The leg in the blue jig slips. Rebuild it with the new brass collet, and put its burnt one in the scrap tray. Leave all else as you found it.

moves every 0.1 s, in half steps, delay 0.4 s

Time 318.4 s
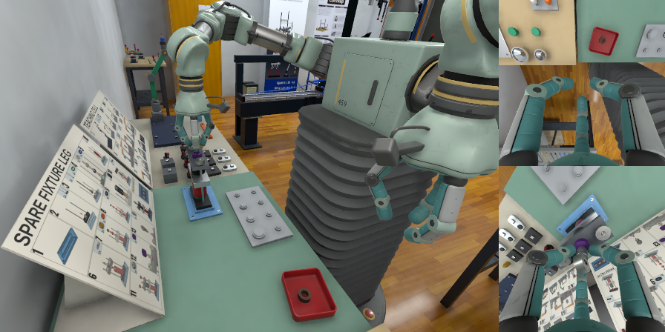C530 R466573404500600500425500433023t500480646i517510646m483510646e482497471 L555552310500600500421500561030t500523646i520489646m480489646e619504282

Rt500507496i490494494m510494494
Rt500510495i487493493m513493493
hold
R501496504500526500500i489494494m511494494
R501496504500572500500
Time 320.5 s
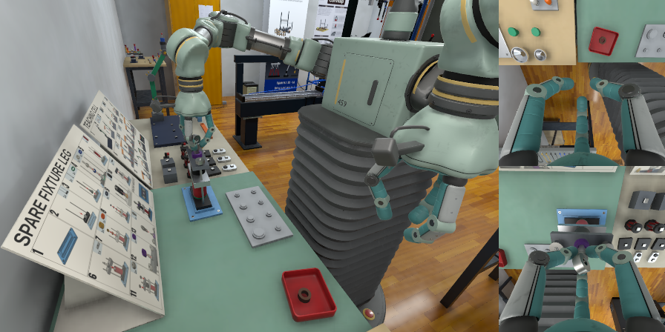C530 R466573404500600500534500594014t500484645i514507645m487507645e480504473 L555552310500600500421500561030t500523646i520489646m480489646e619504282

R501498504500642500500
R501496504500640500500
R501496504500640500500
R501496504499640501500
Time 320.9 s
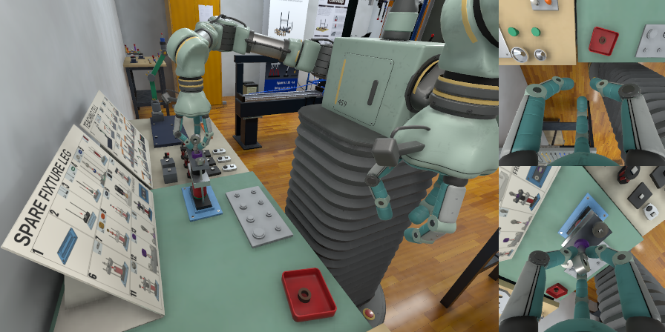C530 R466573404500600500594500535014t500484645i513508645m487507645e479509473 L555552310500600500421500561030t500523646i520489646m480489646e619504282

R501498504499640501500
R501496504500640500500
R501496501499640499500
R501496501500640500500
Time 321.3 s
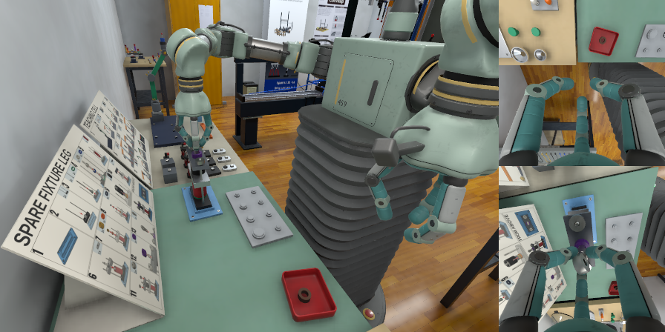C530 R466573404500600500587500450014t500485645i513508645m487507645e479513473 L555552310500600500421500561030t500523646i520489646m480489646e619504282

R503498503500614500500
R503496503500568500500
hold
R501496504
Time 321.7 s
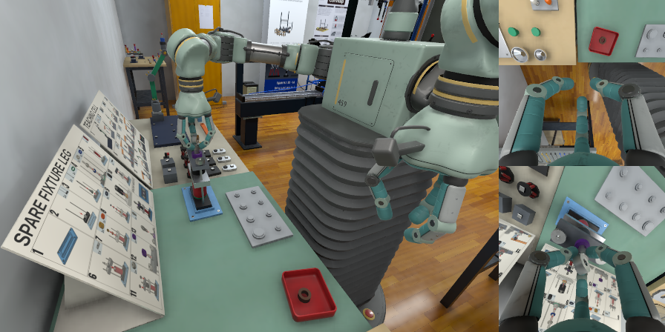C530 R466573404500600500517500401014t500485645i513508645m487507645e478518473 L555552310500600500421500561030t500523646i520489646m480489646e619504282

hold
hold
R501496504500484500500t500504498i494497497m506496497
R503496503500464500500t500499500i499500500m501500500
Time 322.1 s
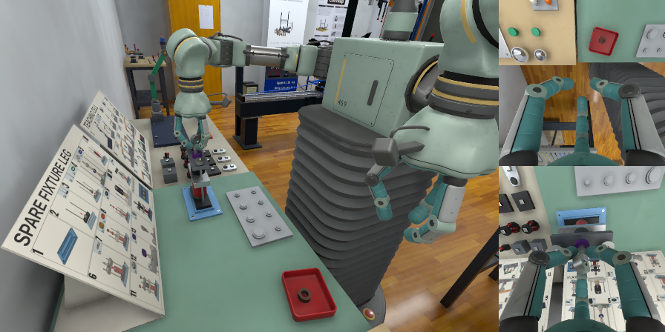C530 R466573404500600500477500403014t500485645i513508645m487507645e478519473 L555552310500600500421500562030t500523646i520489646m480489646e619504282

R503496503500426500500t500498500i501501500m499501500
R501496501500394500500t500497500i502501500m498501500
R501498501500372500500t500497500i503501500m497502500
R500498503499364501500t500497500i503501500
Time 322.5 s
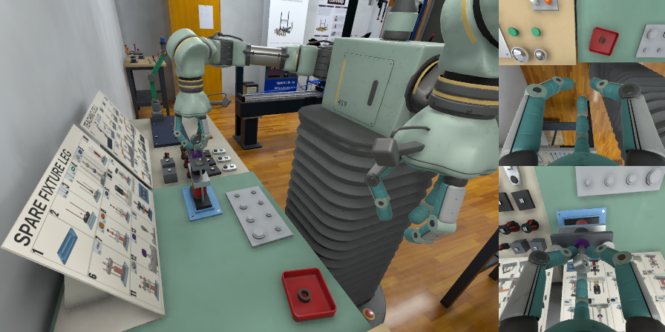C530 R466573404500600500485500401016t500484645i514508645m486508646e478519473 L555552310500600500421500561030t500523646i520489646m480489646e619504282

R501498504499364501500m497502500
R501496504500364500500t500497500i503501500m497502500
R503498503500364500500t500497501i503501501
R501498501500362500500i503501501m498501501
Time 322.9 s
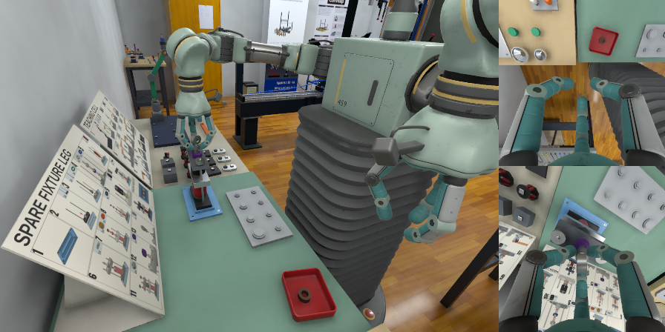C530 R466573404500600500554500416023t500480645i516510645m483509646e479515473 L555552310500600500421500562030t500523646i520489646m480489646e619504282

R501498501500364500500i502501501
R501496501500364500500
R503496503500364500500
R501498504499364501500
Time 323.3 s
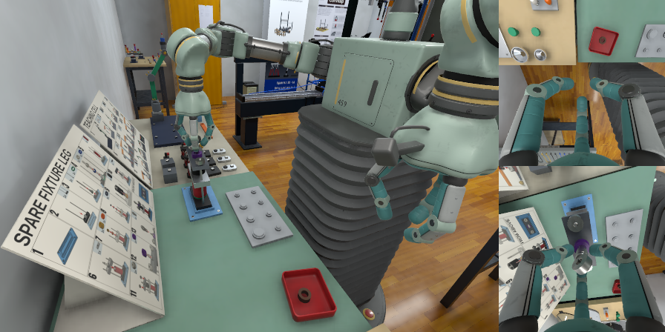C530 R466573404500600500599500486029t500477646i520511646m481511646e479510473 L555552310500600500421500561030t500523646i520489646m480489646e619504282

R501498504499364501500
R501498504500364500500
R500496503500364500500
R501498501500364500500
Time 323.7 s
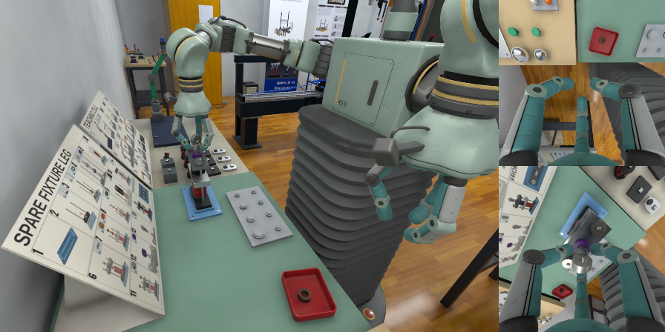C530 R466573404500600500576500565031t500477646i520511646m480512647e480506473 L555552310500600500421500561030t500523646i520489646m480489646e619504282

R501498501500364500500
R503498503500362500500
R501496504499362501500
R501498504500364500500
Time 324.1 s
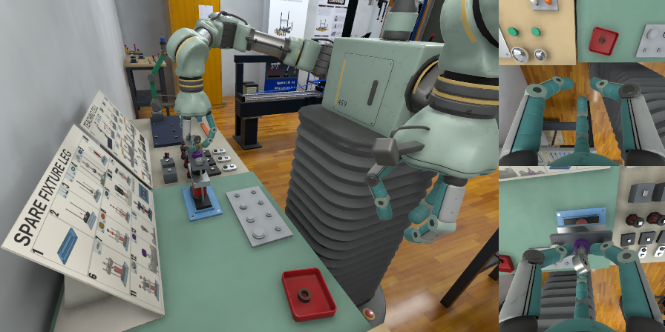C530 R466573404500600500502500600031t500477646i520511646m480512647e480503472 L555552310500600500421500562030t500523646i520489646m480489646e619504282

R500498503500364500500
R501498501500364500500
R501498501500364500500
R503496503500364500500
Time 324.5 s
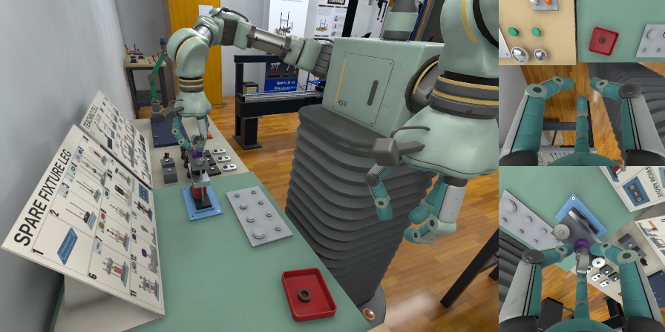C530 R466573404500600500426500567031t500477646i520511646m480512647e481501472 L555552310500600500421500561030t500523646i520489646m480489646e619504282

R503496503500364500500
R501498504500370500500
R500498503500410500500
R501498504500456500500
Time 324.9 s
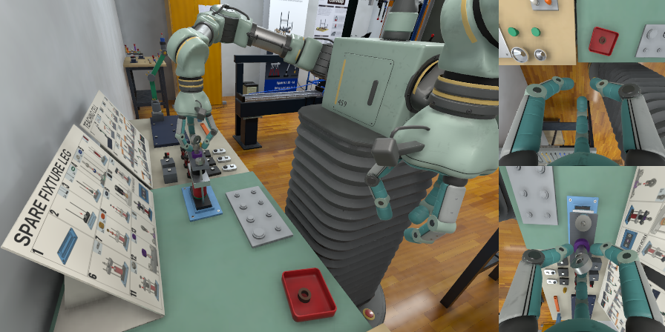C530 R466573404500600500401500488031t500477646i520511646m480512647e482499471 L555552310500600500421500561030t500523646i520489646m480489646e619504282

hold
hold
hold
R501498501t500508500i493496500m505498500
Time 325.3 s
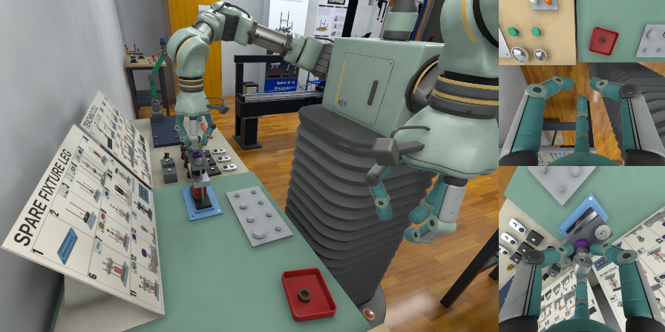C530 R466573404500600500425500434031t500477646i520511646m480512647e482497471 L555552310500600500421500561030t500523646i520489646m480489646e619504282

Rt500510500i491495500
Rt500505500i495498500m505497500
Rt500501500i496498500m505497500
Rt500501499i498499499m501499499
Rt500505498i494496497m505497497
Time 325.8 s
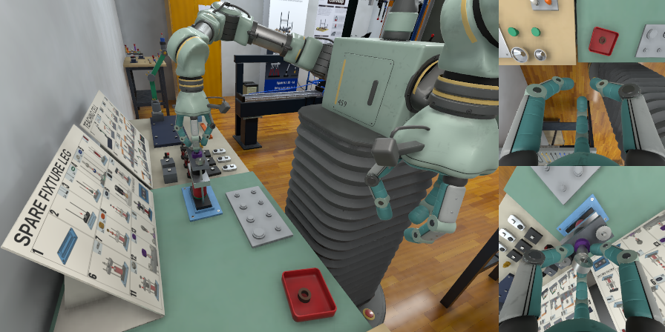C530 R466573404500600500425500433024t500481646i518510647m482511647e482497471 L555552310500600500421500561030t500523646i520489646m480489646e619504282

Rt500509497i490494495m508495495
Rt500509496i489494494m510494495
R501496504500526500500
R501496504500572500500
R500496503500614500500
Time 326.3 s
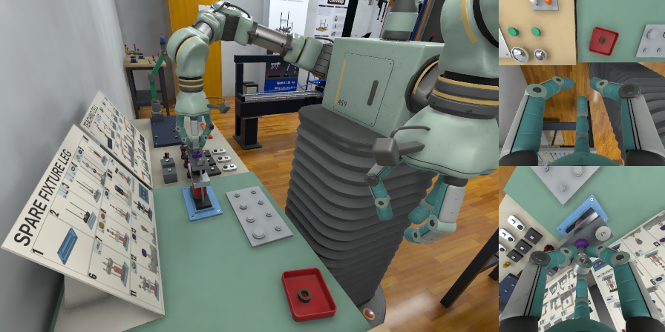C530 R466573404500600500425500434015t500485646i513507646m486508646e482498471 L555552310500600500421500561030t500523646i520489646m480489646e619504282

R500496503500634500500m509494495
R501496504499638501500t500508496i488494493
R501496504499640501500t500510496i486494493m511493494
R501496504500640500500t500511495i485493492m512492493
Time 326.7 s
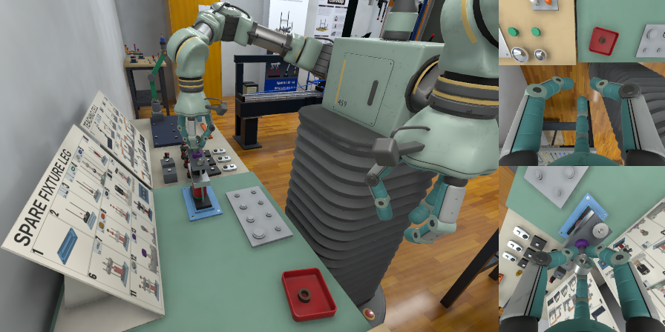C530 R466573404500600500407500464014t500486646i513507646m487508646e482498471 L555552310500600500421500561030t500523646i520489646m480489646e619504282

R501496504500640500500
R501496504500640500500
R503496503500640500500i485494492m512492493
R503496503500640500500
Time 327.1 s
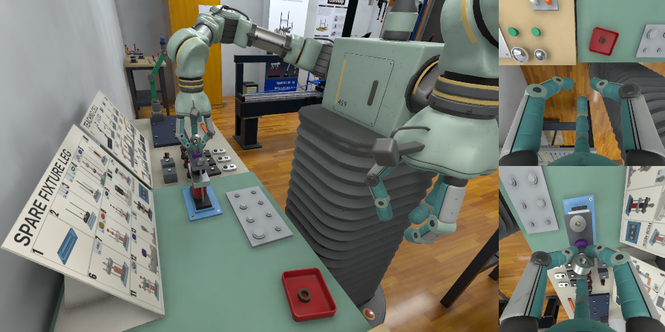C530 R466573404500600500412500548014t500486646i513506646m487508646e481500472 L555552310500600500421500561030t500523646i520489646m480489646e619504282

R503496503500640500500
R503496503500640500500
R503496503500640500500
R503496503500640500500
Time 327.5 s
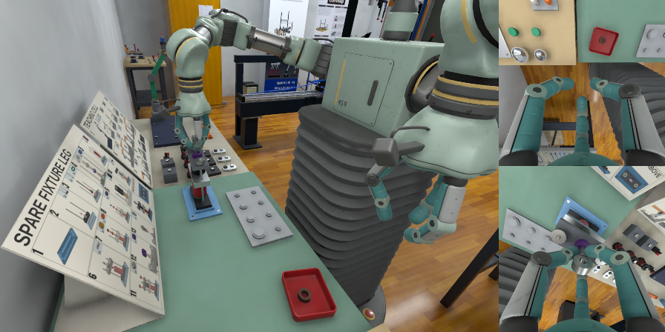C530 R466573404500600500480500598014t500486646i513506646m487508646e481502472 L555552310500600500421500562030t500523646i520489646m480489646e619504282

R503496503500640500500
R503496503500640500500
R503496503500640500500
R503496503500640500500
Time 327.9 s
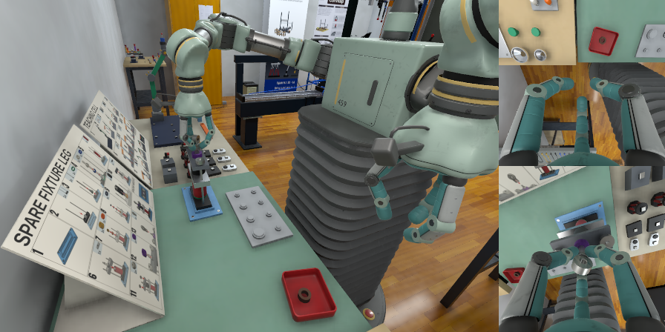C530 R466573404500600500562500578013t500486646i513506646m487508646e480505473 L555552310500600500421500562030t500523646i520489646m480489646e619504282

R501496501500640500500
R501496501500640500500t500511494i484495492m512491493
R501496501500640500500
R501496501500640500500
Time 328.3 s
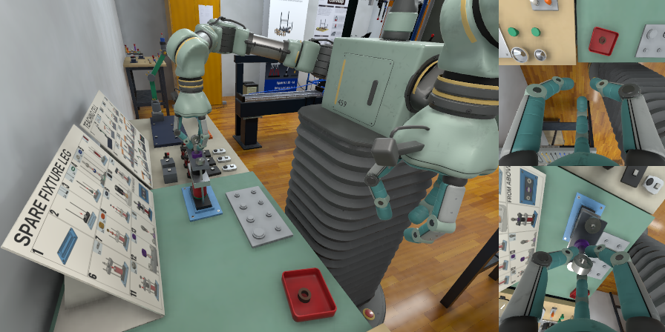C530 R466573404500600500600500503013t500486646i513507646m487508646e479509473 L555552310500600500421500562030t500523646i520489646m480489646e619504282

R501496501499640501500
R501496501499640501500
R501496501500640500500
R501496501500614500500
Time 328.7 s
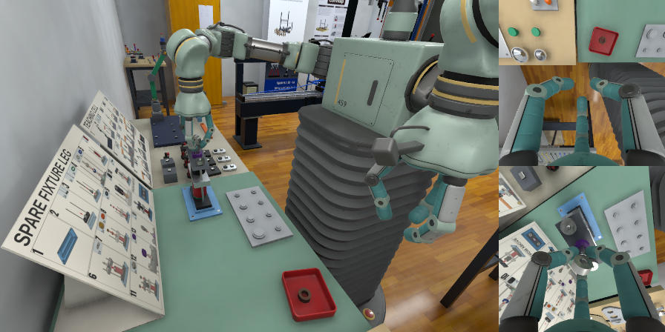C530 R466573404500600500566500425013t500486646i513507646m486508646e479513473 L555552310500600500421500561030t500523646i520489646m480489646e619504282

R501496501500568500500
hold
Rt500507497i490496495m508494496
R501496504
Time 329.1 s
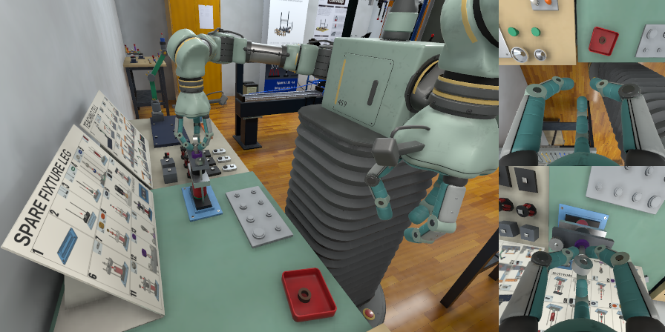C530 R466573404500600500489500401013t500486646i512507646m486508646e478517473 L555552310500600500421500561030t500523646i520489646m480489646e619504282

hold
R501496504500492500500t500504498i495498498m505497498
R500496503500478500500t500501500i499500500m501500500
R500496503500446500500t500499500i501501500m499501500
R500496503500408500500t500498499i502501499m498501499
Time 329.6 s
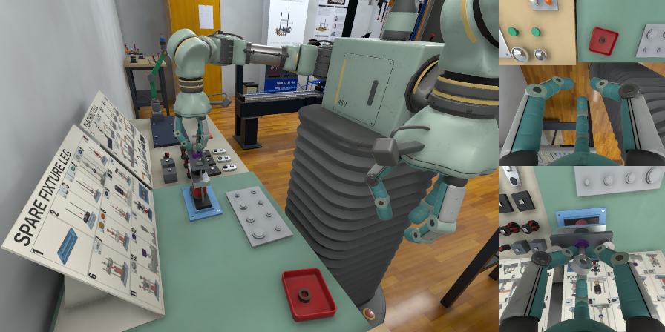C530 R466573404500600500477500403014t500486646i513508646m486508646e478518473 L555552310500600500421500561030t500523646i520489646m480489646e619504282

R501496501500380500500t500497499i503501499m497502499
R503496503500366500500t500493500i506503500m495503500
R504496501500364500500i506503500
R503494503500362500500
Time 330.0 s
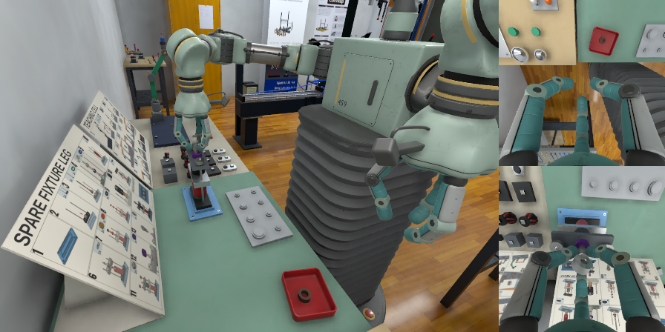C530 R466573404500600500507500400018t500484646i514509647m484509647e478516473 L555552310500600500421500561030t500523646i520489646m480489646e619504282

R503494503500362500500i502501500
R503494503500362500500t500499500
R504494504500362500500
R504494504500362500500
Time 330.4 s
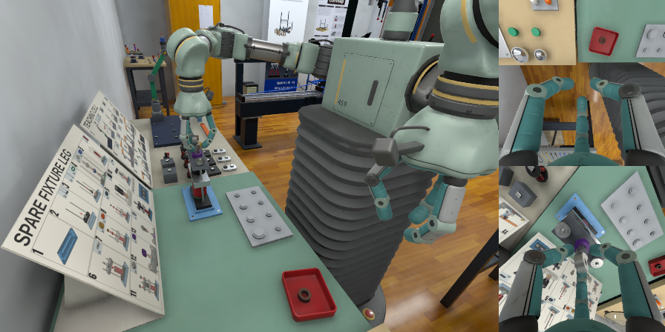C530 R467573404500600500579500438030t500477646i520512646m480511647e479511473 L555552310500600500421500561030t500523646i520489646m480489646e619504282

R503494506500362500500
R501494507500362500500
R500494506500362500500
R500494506500362500500
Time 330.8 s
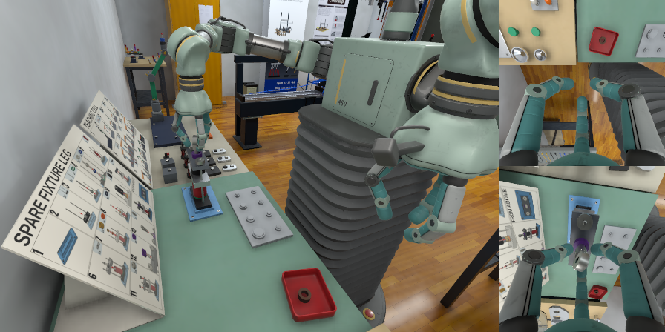C530 R467572404500600500598500520032t500476646i521512646m479512647e480507473 L555552310500600500421500562030t500523646i520489646m480489646e619504282

R500494506500364500500
R499494504500364500500
R499494504499362499500
R497494503500362500500
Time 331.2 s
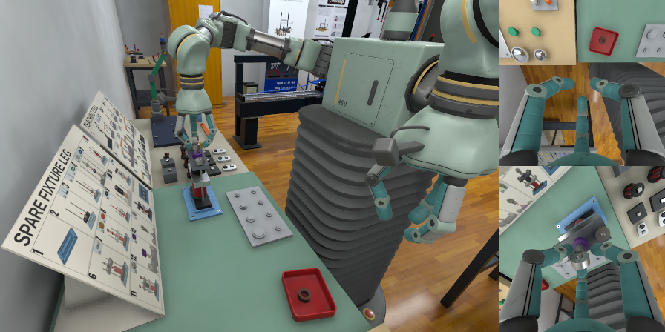C530 R467571404500600500549500587032t500476646i521512646m479512647e480503473 L555552310500600500421500561030t500523646i520489646m480489646e619504282

R497492503500362500500
R496494501500362500500
R497494500500362500500
R499496499500362500500
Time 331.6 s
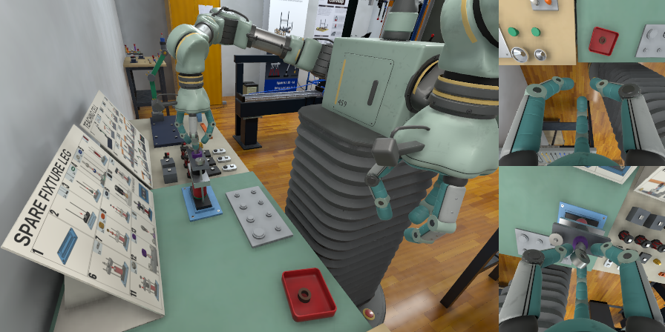C530 R466571404500600500466500594032t500476646i521512646m479512647e481500473 L555552310500600500421500561030t500523646i520489646m480489646e619504282

R501496499500388500500
R500498500500434500500
hold
hold
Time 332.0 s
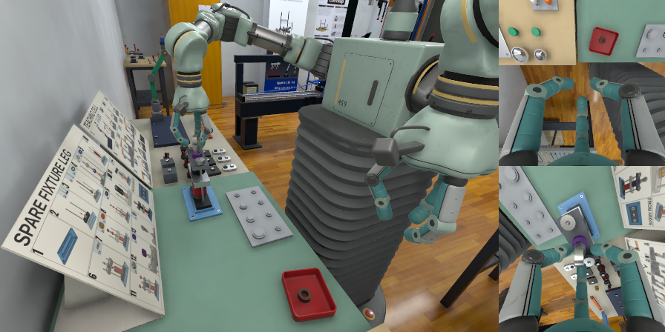C530 R465570404500600500407500536032t500476646i521512646m479512647e482498472 L555552310500600500421500561030t500523646i520489646m480489646e619504282

hold
Rt500504500i497498500m504498500
R503498503t500512500i491494500m511494500
Rt500512500i490494500
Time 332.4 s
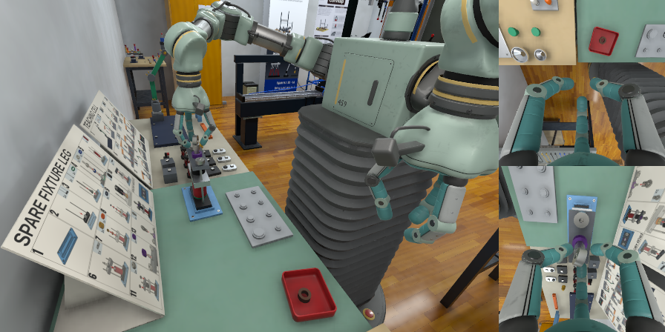C530 R465570404500600500400500508032t500476646i521512646m479512647e482497471 L555552310500600500421500561030t500523646i520489646m480489646e619504282

Rt500503500i497498500m502499499
Rt500503496i496498496m506496495
R501500504499510499500t500504496i495497495m507495494
R501498504499528499500t500511496i490494495m513492494
R503498506500566500500t500511497i492494497m512492495
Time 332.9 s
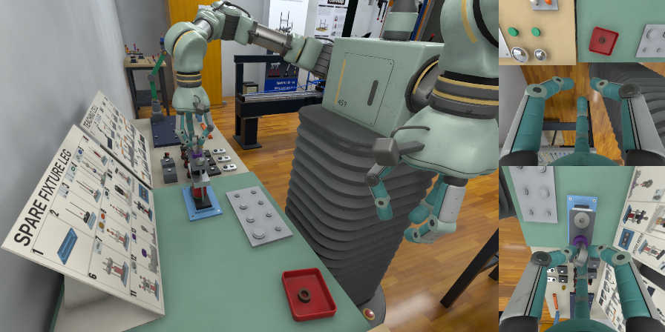C530 R465570404500600500400500508017t500484648i514509647m485509648e482497471 L555552310500600500421500562030t500523646i520489646m480489646e619504282

R503498506500602500500t500512496i493494498m511490495
R503498506500624500500t500512495i493494497m511488493
R503500506500632500500t500513494i492493496m512487492
R504500504501634501500t500514494i491493495m512486491
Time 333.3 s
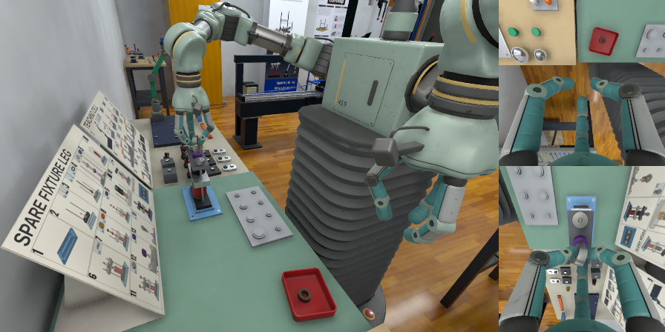C530 R465570404501600500403501525012t500485646i510507644m489509646e482498472 L555552310500600500421500562030t500523646i520489646m480489646e619504282

R504500504501636501500t500515493i490492494m513485490
R506500503500634500500t500516492i489491493m513484489
R507500504500634500500t500517491i488491492m514483488
R506500503500626500500t500518491i488490492m515482488
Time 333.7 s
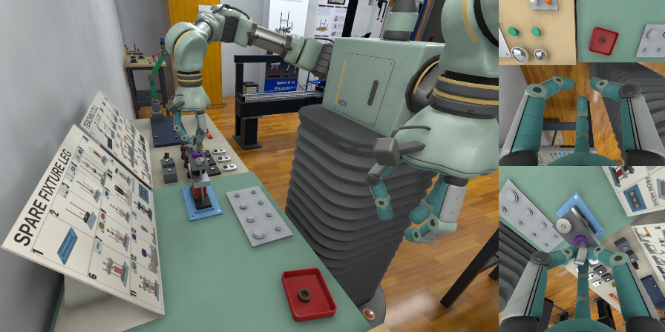C530 R466570405500600500449501586011t500485647i510506645m490509646e481499473 L555552310500600500421500561030t500523646i520489646m480489646e619504282

R504500501500618500500t500519490i487489491m516482486
R504500501501608499500i486488490m517481486
R504500501501600499500t500520489m517480485
R503500503501590499500t500521488i486487489m518480484
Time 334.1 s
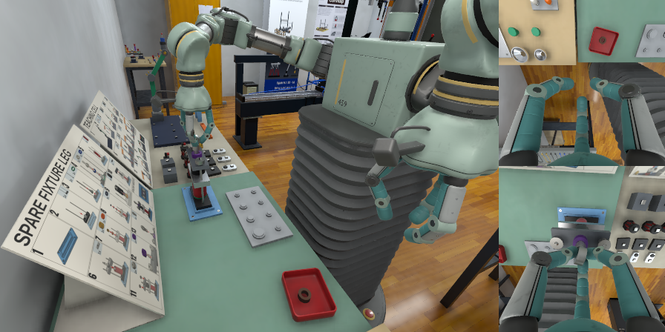C530 R467570405500600499529501596011t500485647i509507645m489508646e481502474 L555552310500600500421500561030t500523646i520489646m480489646e619504282

R504500501500580500500i486486488m514480486
R503500503499568499500t500522488i485486488
R503500503499558499500t500523487i483486487m512478486
R501500504500546497500
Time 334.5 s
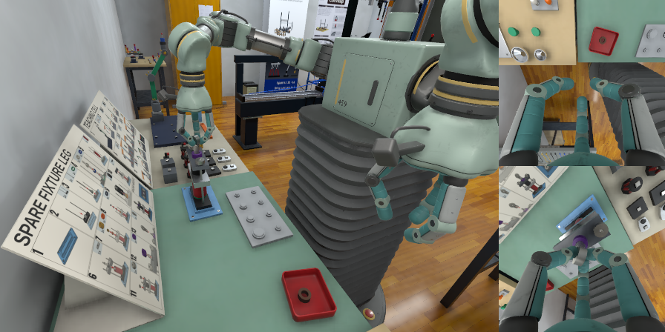C530 R467570404500600500580500560008t500485647i508507645m494507645e480504474 L555552310500600500421500561030t500523646i520489646m480489646e619504282

R501500504501540499500t500525486i481486485m512476485
R501500504501534499500t500526485i480486485
R501500504501530499500m511475485e497514494
hold
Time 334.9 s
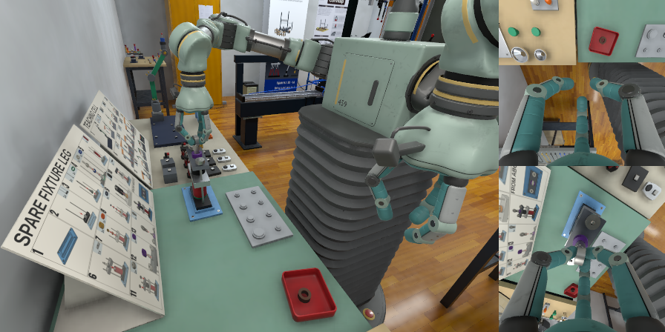C530 R468570404499600499597501526007t500485647i510505645m496508644e480505474 L555552310500600500421500561030t500523646i520489646m480489646e619504282

Ri480487485m509474485
R500500506499504499500
Rt501526484i480488485m507473485
hold
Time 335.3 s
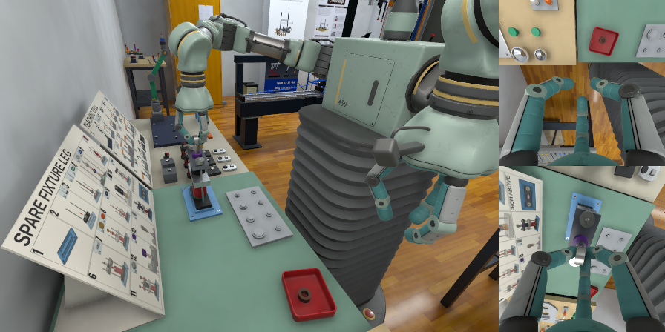C530 R468570403499600500600501508007t500485647i511504645m498508644e480506473 L555552310500600500421500561030t500523646i520489646m480489646e619504282

Rt501526484m506472486
hold
hold
R501498504500500500500
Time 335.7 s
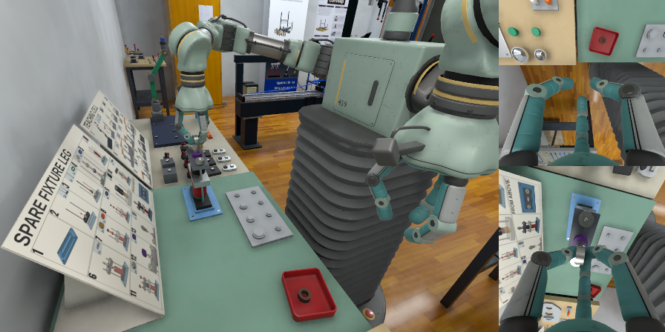C530 R468570403499600499600501507007t500485646i511504645m498508644e480507474 L555552310500600500421500561030t500523646i520489646m480489646e619504282

Rt501526484i479487484m505473486
Rt501526484m505473487
Rt501526484
Rt501517491i487492491m504483493
Rt500503499i498499499m501497499
R500500506500502497500t500499500i501501500m499500500
Rt500498500i503501500m498501500
Rt500497500i504501500m497500500
Rt500494499i506503500m491502500
R503498503t500485499i512508501m479507501
Ri511508501m476508501
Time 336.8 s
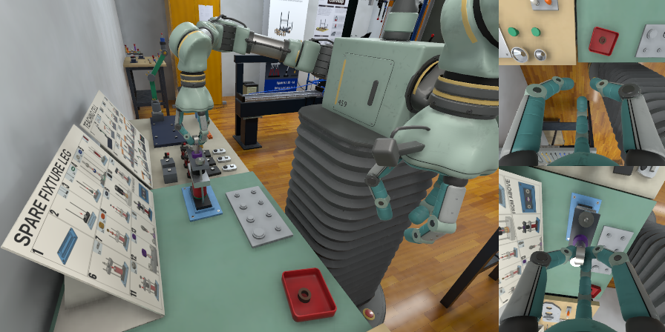C530 R468570403500600499600500507011t500483647i511505646m497511645e480507474 L555552310500600500421500562030t500523646i520489646m480489646e619504282

Rt500494500m479505501
Rt500501500m493500501
R503490503m501498501
R501470504i501501500
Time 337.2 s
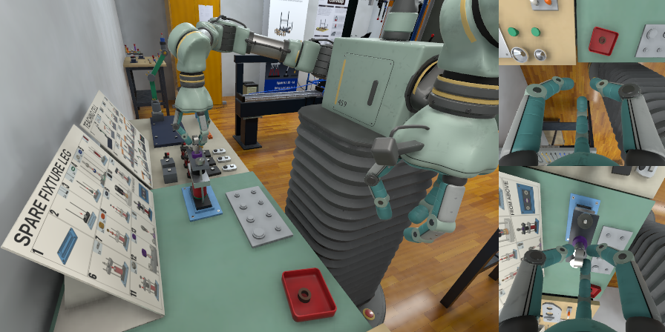C530 R467570404500600500600500506033t500472646i520510646m484515645e480507474 L555552310500600500421500562030t500523646i520489646m480489646e619504282

R501446504m503498500
R504426507m501499500
R515418522
R534422553
